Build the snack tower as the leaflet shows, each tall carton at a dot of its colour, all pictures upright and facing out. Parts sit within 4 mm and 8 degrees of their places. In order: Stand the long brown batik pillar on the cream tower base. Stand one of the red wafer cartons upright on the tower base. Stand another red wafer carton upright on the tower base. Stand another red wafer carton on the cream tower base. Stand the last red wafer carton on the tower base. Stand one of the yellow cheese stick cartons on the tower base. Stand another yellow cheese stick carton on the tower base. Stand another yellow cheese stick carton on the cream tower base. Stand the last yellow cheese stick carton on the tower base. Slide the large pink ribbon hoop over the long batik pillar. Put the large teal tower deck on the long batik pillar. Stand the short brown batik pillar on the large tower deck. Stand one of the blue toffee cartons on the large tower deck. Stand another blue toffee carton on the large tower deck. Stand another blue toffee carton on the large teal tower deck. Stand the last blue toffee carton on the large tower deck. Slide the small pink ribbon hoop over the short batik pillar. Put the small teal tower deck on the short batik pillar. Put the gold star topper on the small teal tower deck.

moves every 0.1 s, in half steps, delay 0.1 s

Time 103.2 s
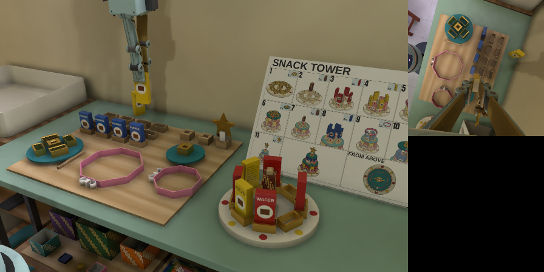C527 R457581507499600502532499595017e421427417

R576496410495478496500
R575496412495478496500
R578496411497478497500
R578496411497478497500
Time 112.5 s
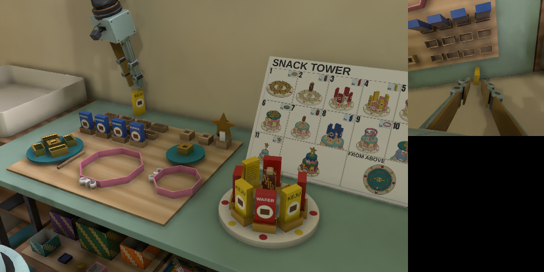C527 R438606568519597518431500573034e410452461

R499524502
R499540502
R500546500500500500487
R500540500
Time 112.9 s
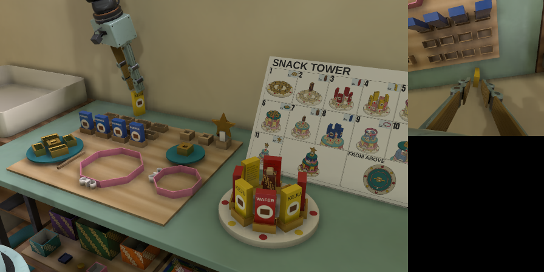C527 R438611568519597517431500573034e410453463

R500528500
R500510500
hold
hold
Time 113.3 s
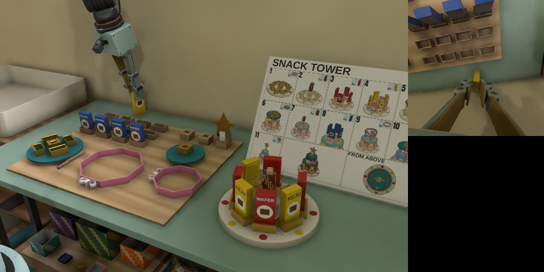C527 R438617568519597517431500573021e410456466

R500500500500500500492
hold
hold
hold
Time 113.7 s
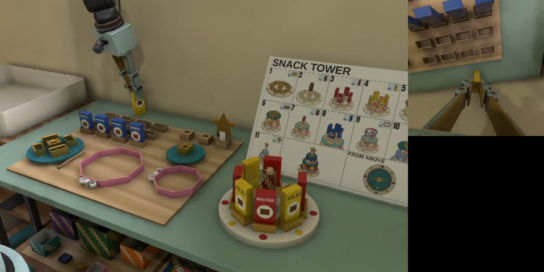C527 R438617568519597518431500573017e411456466

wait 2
R500488500
R501470498
R504438493500498500500
R513418485500496500500
R532420461497488500500
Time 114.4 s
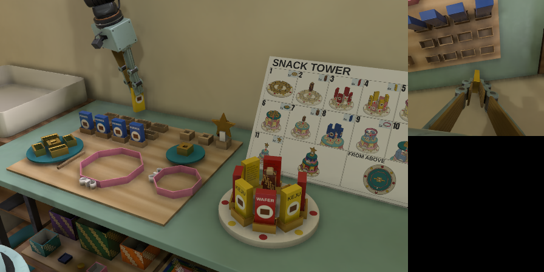C527 R438611568519597518431500572017e410453463

R551436438496482502500
R566456420496478502500
R571468414496478502500
R571480413494476501500
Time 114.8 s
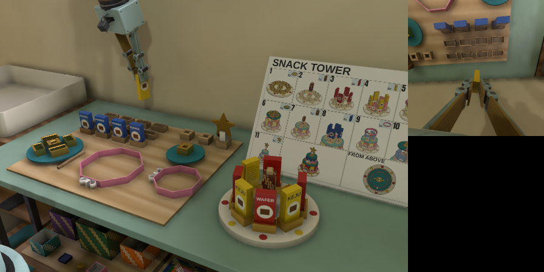C527 R447597557516597519423500564017e415443449

R572484412493476502500
R572484412494476501500
R572484412494476501500
R571486411494476501500
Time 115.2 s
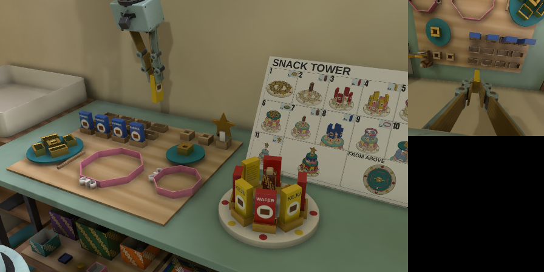C527 R462593539512597521413500549017e422436435

R571484411494476501500
R572486412494476501500
R572486412496476499500
R574486410496476499500
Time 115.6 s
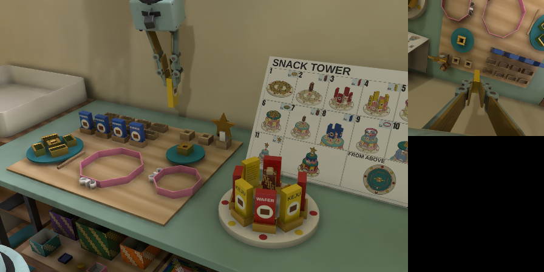C527 R476590521507598521406500533017e429431422

R572486409496476499500
R572484412496476499500
R572486412496476499500
R572486412496476499500
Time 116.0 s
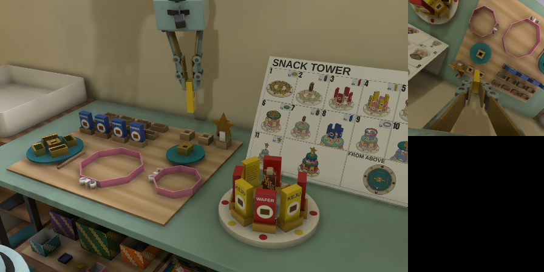C527 R491587502503598522401499515017e435428411

R574486410497476500500
R572486412497476500500
R572486412496476499500
R572486412497476497500
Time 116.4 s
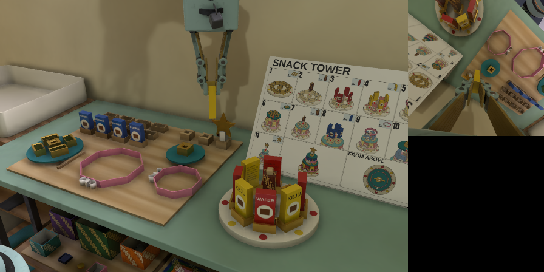C527 R506583484498597522400499497017e441427402

R574488410497476497500
R574486410498476499500
R574486413498476499500
R574486410498476499500
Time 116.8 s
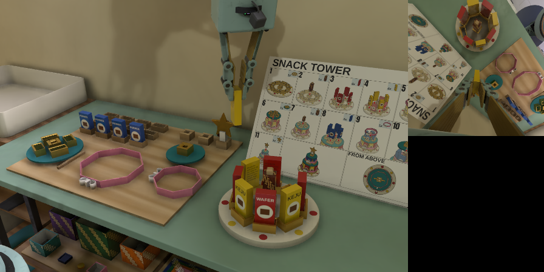C527 R520580466495597523402499480017e447426394

R574488410498476499500
R571492413498476499500
R566498420497476500500
R562510424498480499500
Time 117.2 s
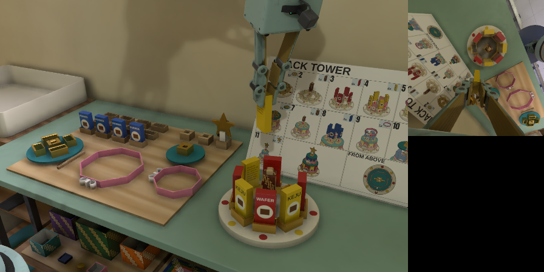C527 R535577448490597523407500463017e455428387

R556522432498482499500
R545538449498486499500
R532548464498490499500
R517556480
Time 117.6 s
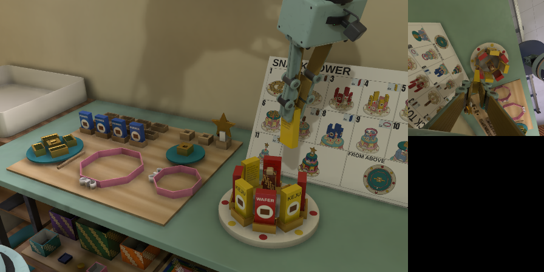C527 R546581434487596523413500451017e466432383

R506556492
R500558500
R499558502
R500556500
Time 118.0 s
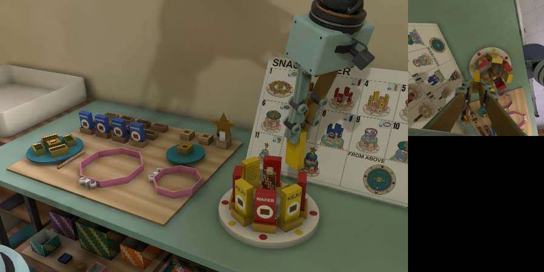C527 R548593432486597522414500449017e473436384

R500552500
R500542500
R500528500
R501514498
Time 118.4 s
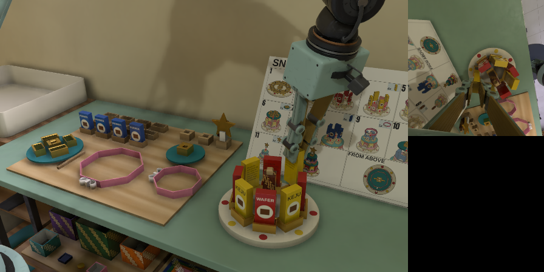C527 R548603432487597522414500449017e479439386

R500504500
hold
hold
R498504499
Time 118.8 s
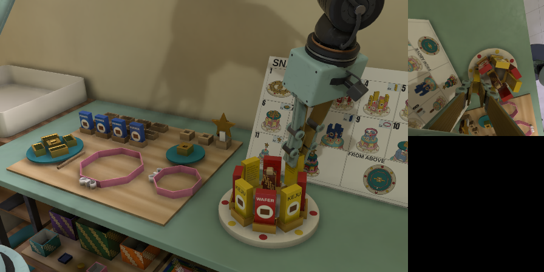C527 R548605432487597522414500449017e479440387

R500508497502498501500
R500516497
R498520499
R497524500
